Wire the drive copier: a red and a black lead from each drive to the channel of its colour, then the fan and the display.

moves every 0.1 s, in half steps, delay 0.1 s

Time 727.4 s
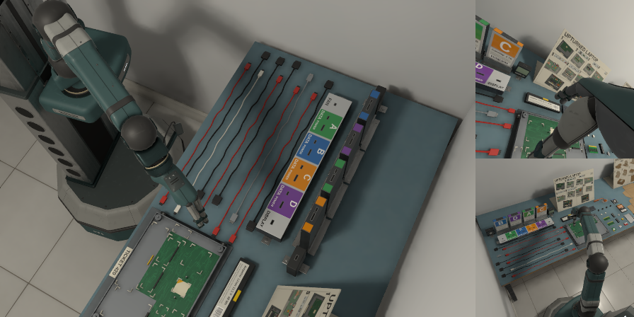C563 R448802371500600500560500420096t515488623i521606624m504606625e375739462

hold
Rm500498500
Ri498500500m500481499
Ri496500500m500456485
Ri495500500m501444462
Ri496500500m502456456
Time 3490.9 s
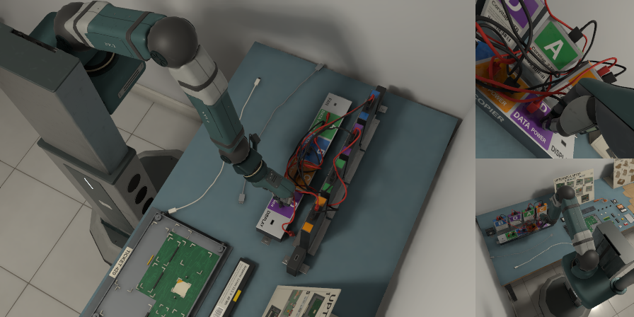C563 R505843387504599487589491455000t516537625i517554626m506545563e452709419

hold
hold
R501508502498496501500t502528489i504473488
R503508503495494504500t503531486i505470485
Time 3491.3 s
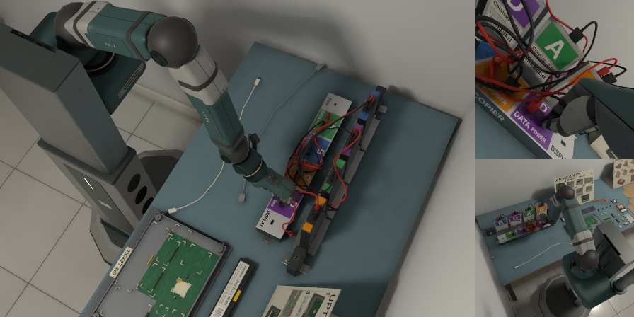C563 R505843387504599487589490456000t516537625i517554626m506545563e453710419

R501510504495494504500i505469485
R501510504497496503500t503532486
R498510504502502499500
R498510501506508498500
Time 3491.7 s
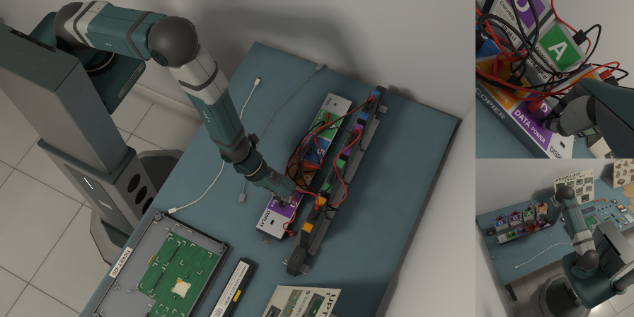C563 R505843387504599485590490458000t515537625i516553626m506545563e453710419

R499512498507510497500
R497512497506510498500
R500512500503502500500
R501512502500496503500
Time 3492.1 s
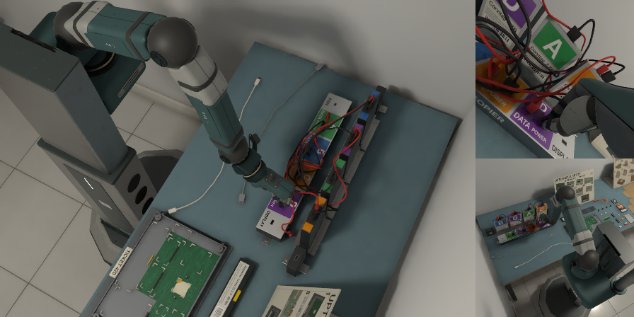C563 R505843387505599488588490453000t515537625i517553626m506545563e453710419

R500512503497496503500
R500514503497496503500
hold
hold
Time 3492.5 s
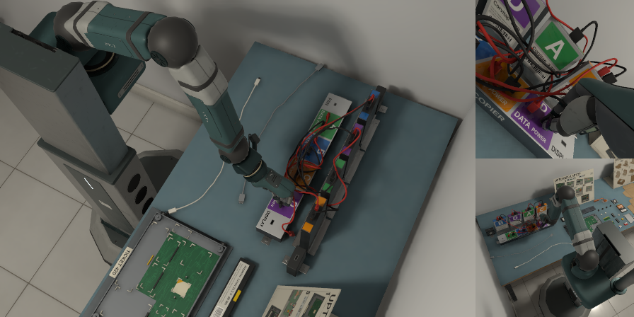C563 R504843387504599487589490455000t515537625i517553626m506545563e453710419

R501514502500498503500t504535483i507467482
Rt504537482i507465481
R500516503498496501500i507465480
Rt504537481
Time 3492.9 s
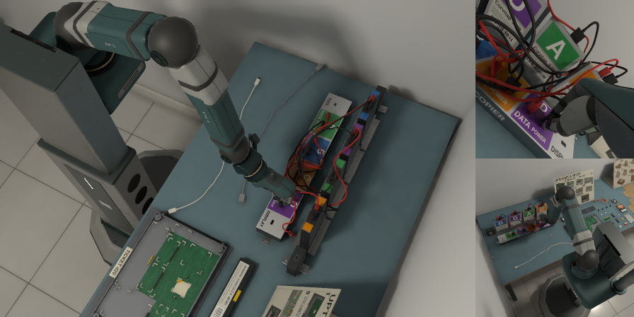C563 R505843387504599486589490456000t515537625i516553626m506545563e453710419

R500516503501500502500
R498518501503504500500
R500518500504506499500
R500518500504504499500
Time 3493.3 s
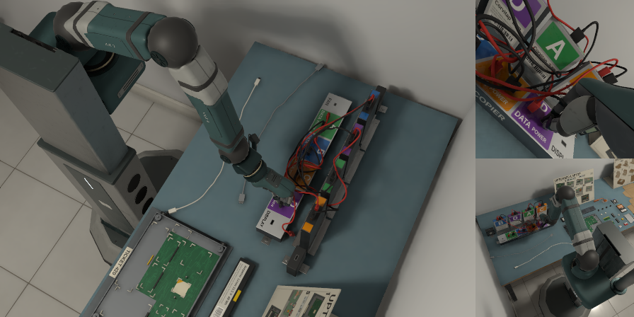C563 R504843387505599487588490454000t515538625i516554626m506545563e453710419

R500518500
R500518500500498503500
hold
R500518503498498501500
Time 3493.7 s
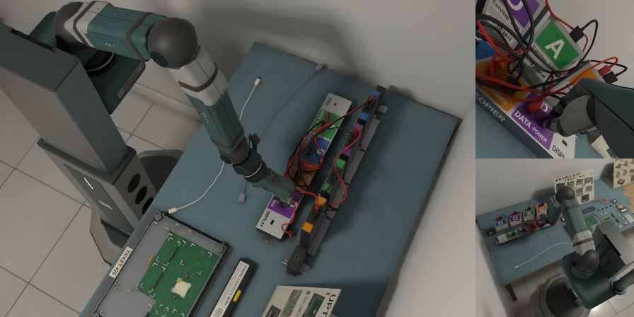C563 R505844387504599487589490455000t515538625i516554626m506545563e453710419

hold
hold
hold
R501518502500498503500t505540478i509460475
R501520502t505541478i509459475
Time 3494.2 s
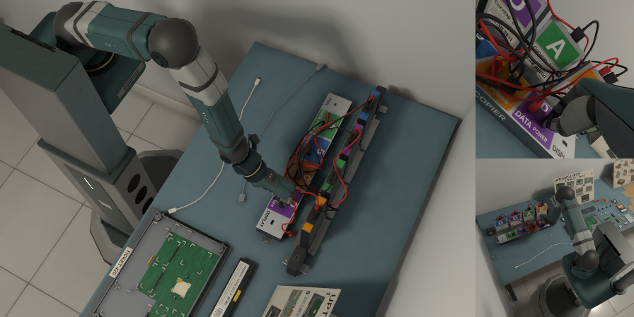C563 R505844387504599486589490455000t515538625i516554626m506545563e453710419

R500520503500496503500t505541477i509459474
R500522503
R498522501501500502500
R497522500503504500500
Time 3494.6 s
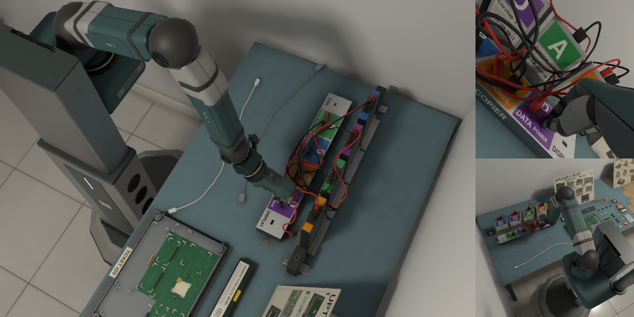C563 R505844387504599486589490456000t515539625i516554626m506545563e453711419

R497522500504506499500
R497524500504504499500
R500524500
R501524502500498503500
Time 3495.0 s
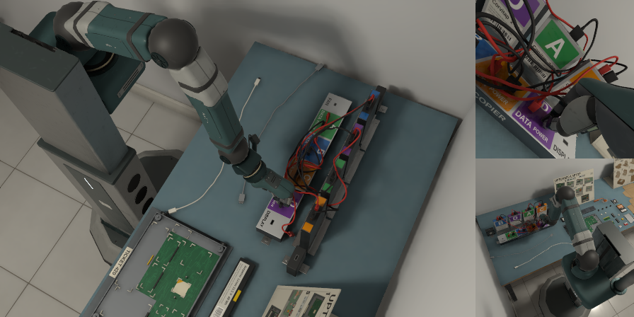C563 R504844387505599488588490454000t515539625i516554626m506545563e453711418

R500524503
R500522503500498503500
hold
hold
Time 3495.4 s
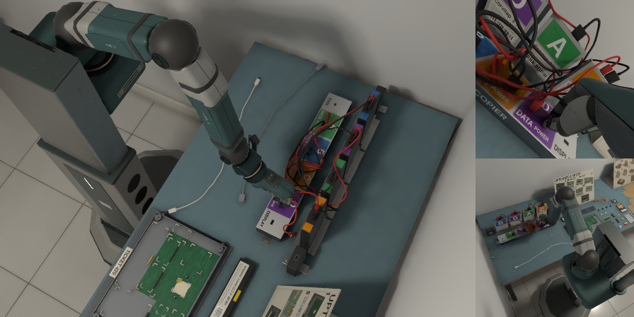C563 R504845387504599487589490455000t515539625i516554626m506545563e453711418

hold
R500518500t504538480i508461477
R500514500t504535482i508463480
R500510500t504534484i507465482
R500506500t504532485i507466483
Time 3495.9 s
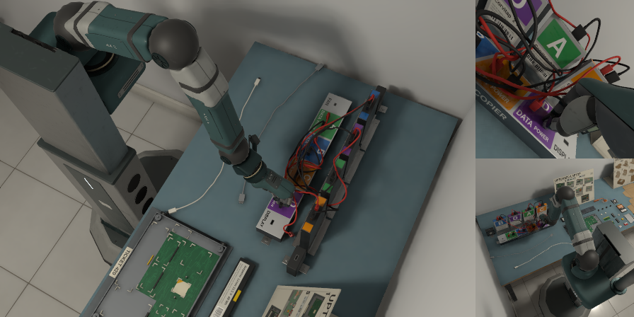C563 R504845387504599487589491455000t515539625i516554626m506545563e453711418

R500502500t503532485i506467483
R500500500t503532485i506468484
R500496500t503531486i506469485
R500492500
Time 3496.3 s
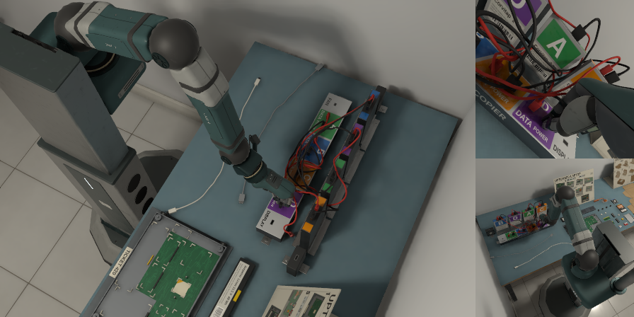C563 R504844387504599487589491455000t516537625i517554626m506545563e453710418

hold
hold
R500496500t503530487i506471486
R500500500t502522491i504480491m500500502
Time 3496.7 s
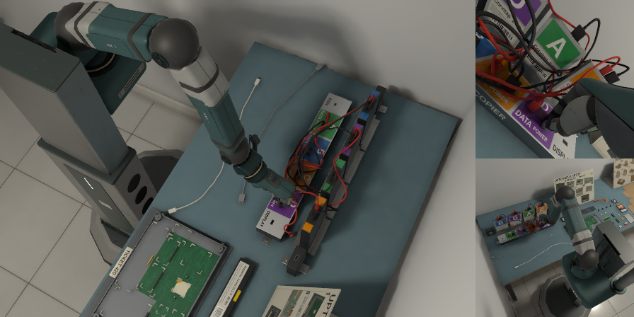C563 R504844387504599487589491455000t516537625i516553626m506545563e453710418

R498498501t500504497i501498498m500499507
Rt500492499i499513500m500499507
R500492500503500503500t499490499i499512499
R500484500506502508500t499490500i499513499m500500503
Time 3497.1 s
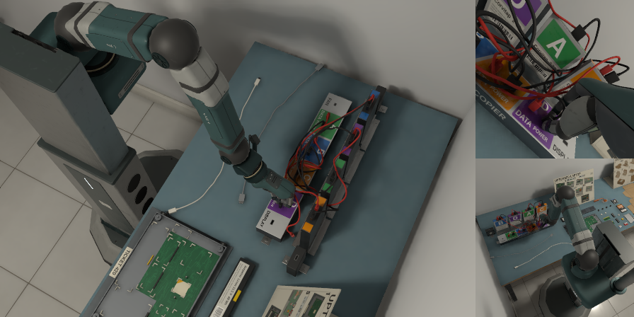C563 R504844387503599488589492455005t516532624i516561626m506544570e453710419

R502480499510504510500t499495500i499505500m500500503
R503480500510504510500t500499500
R501486502m500500502
Rm500500502
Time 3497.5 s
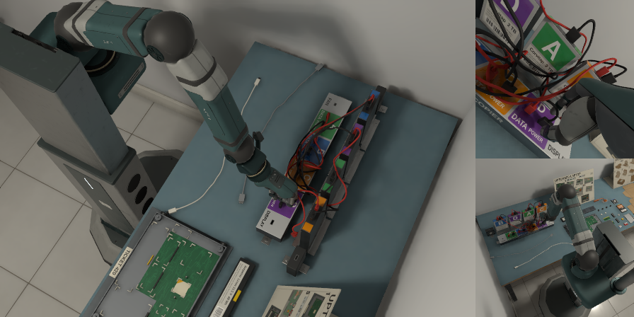C563 R504840387497600494588500453013t515527624i515567626m506544572e451706420

Ri500499500
hold
Ri500498500
R495500491498500501500t501506499i501493498
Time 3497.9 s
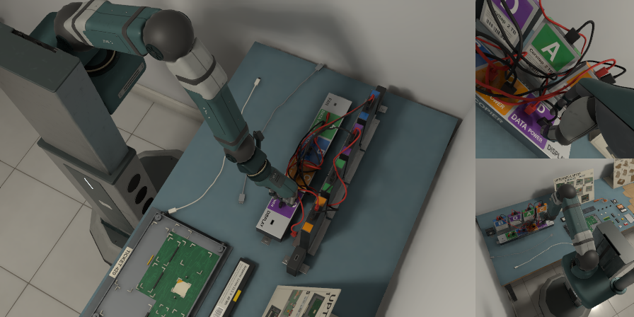C563 R504840388497600494588500453012t515527624i515566626m506543574e451706420

R489498480t500501500i500498500
R484498474497500503500t501507498i501493498m500500499
R479496471494500502500t500499501i500502501m500500501
R469492468494500502500
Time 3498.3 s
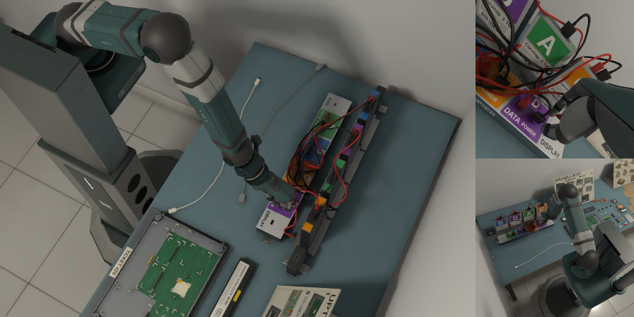C563 R501839383495599491588500453004t516532623i516560625m506543574e449705417

R458486470493500503500t499497501i499504501m500500501
R441478484494500505500
R430476500495500504500
R451484506
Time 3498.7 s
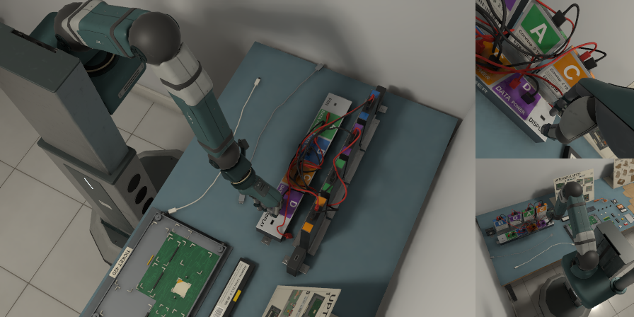C563 R490835379493599487588500453009t515529624i515564626m506543575e444700415

R481494502498500501500
hold
R500502497
hold
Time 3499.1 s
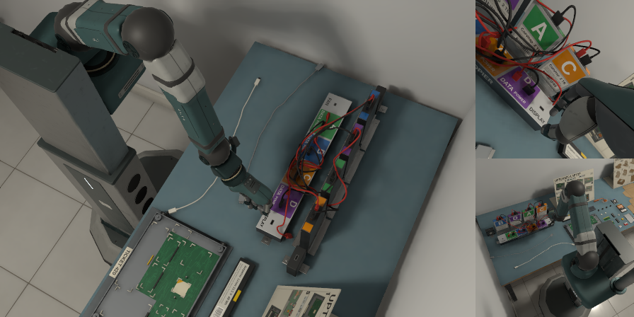C563 R488835379492599486588500453009t515529624i515564626m506543575e443698415

hold
R488488530502500499500
R477474557503500497500
R469468569506500498500
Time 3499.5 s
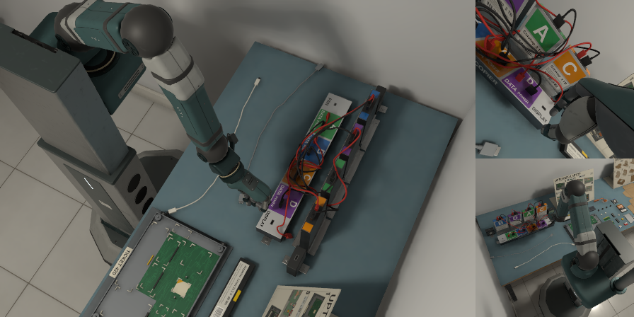C563 R485832385494599487588500453009t515529624i515564626m506543575e442695418

R469472564506500498500
R483484539
R494494515
R500500503
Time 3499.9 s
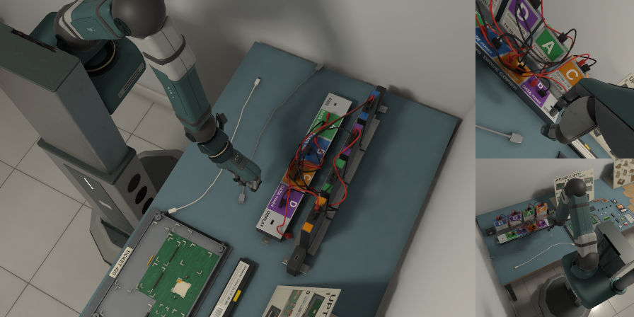C563 R481828394495599490588500453009t515529624i515564626m506543575e440690422

hold
B499500500
B492500500
B479500500
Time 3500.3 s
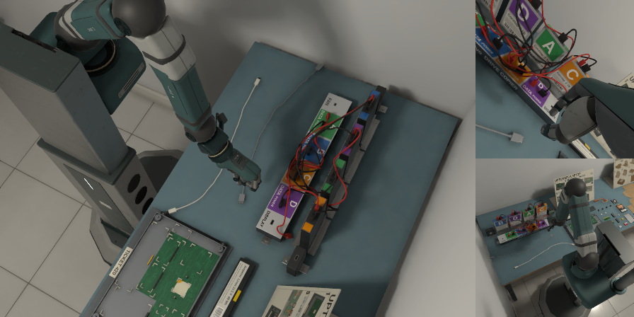C563 R481828393494599490588500453009t515529624i515564626m506543575e439690421

B465500500
B453500500
B444500500
B439500500
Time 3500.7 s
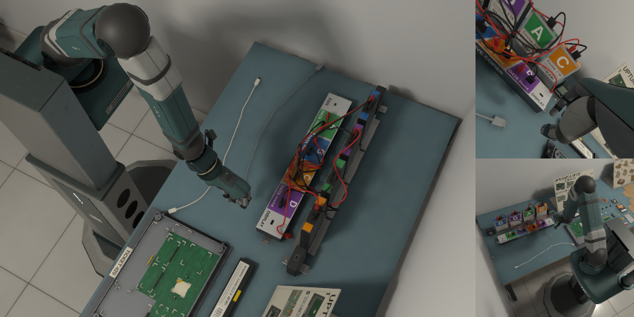C563 R471828377494599490588500453009t515529624i515564626m506543575e430690405

B439500500
B444500501
B451500501
B462500500
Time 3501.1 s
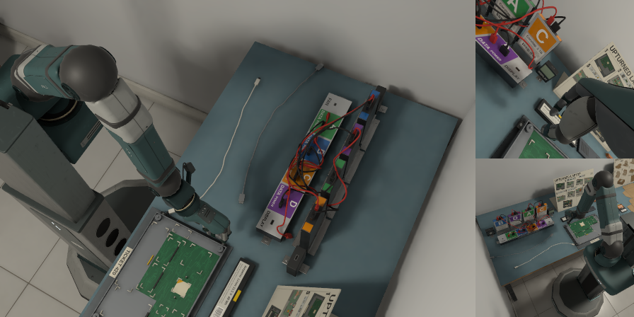C563 R459828356495599490588500453009t515529624i515564626m506543575e418690384

B476500500
hold
hold
hold
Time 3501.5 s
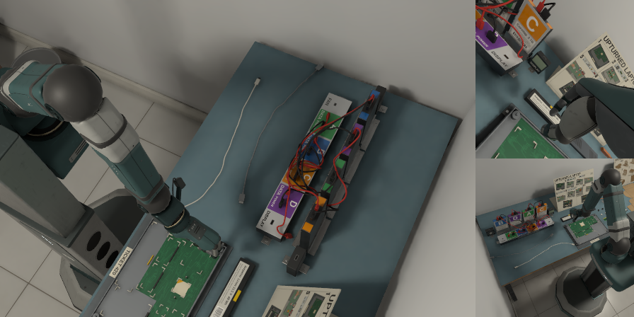C563 R457828351495599490588500453009t515529624i515564626m506543575e415690379

hold
hold
hold
hold
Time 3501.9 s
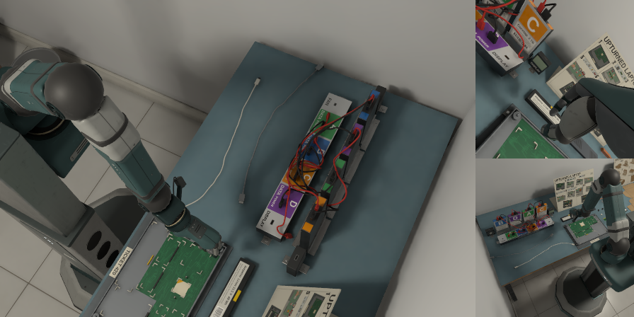C563 R456828351495599490588500453009t515529624i515564626m506543575e415690379

hold
R506502501
R538508505503500497500
R574516512507500497500
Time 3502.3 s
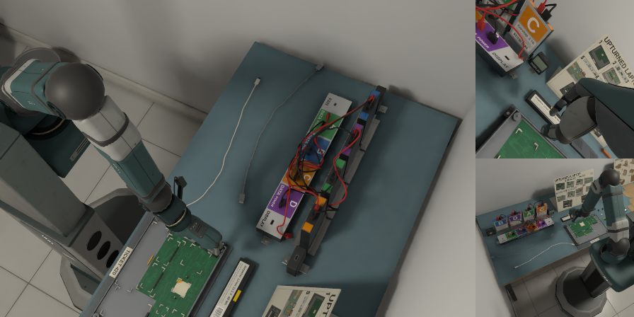C563 R460829351495599491588500453009t515529624i515564626m506543575e417691380

R591520517511500494500
R593520523511502494500
R592518528511500494500
R585516529509500495500
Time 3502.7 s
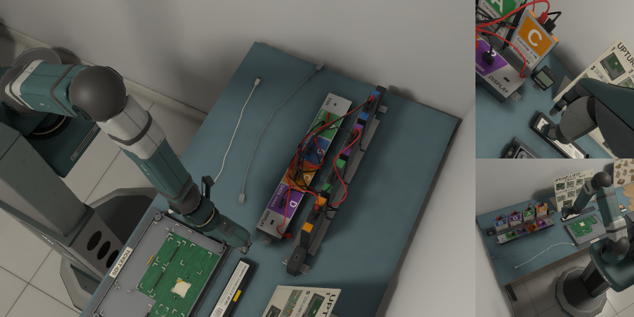C563 R479833356499600498588500453009t515529624i515564626m506543575e425698383

R553510521
hold
R501498504500500497500
hold
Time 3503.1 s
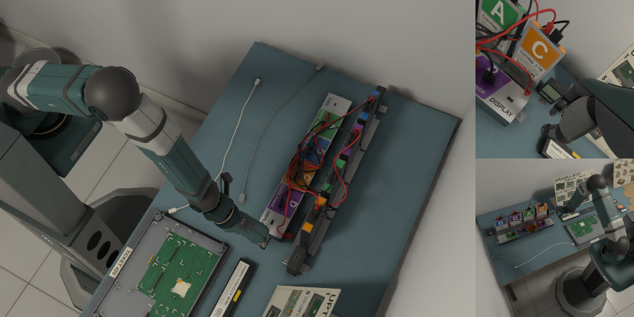C563 R486834358500600501588500453009t515529624i515564626m506543575e428701384

hold
R539492481508500514500
R578482463514500527500
R590480456517500530500
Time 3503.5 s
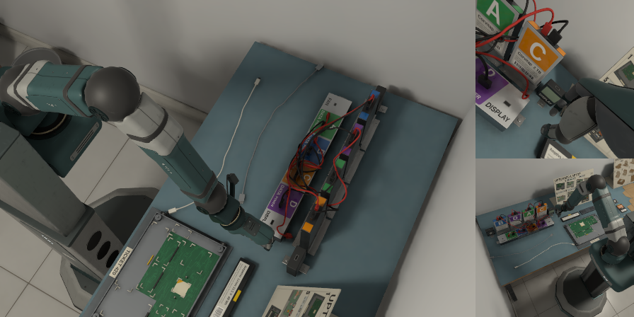C563 R493833355491599506587511453009t515529624i515564626m506543575e429703384

R581484460515500529500
R565486468514500527500
R549490478512500521500
R527494489507500512500
